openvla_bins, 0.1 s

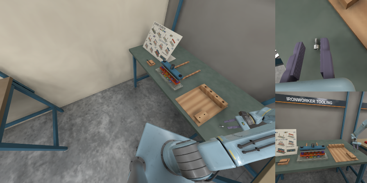R 621 216 639, -77 38 52, -5 -84 54, 28. Camera 700, 0 -54 -84

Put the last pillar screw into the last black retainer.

129 132 132 128 131 132 102
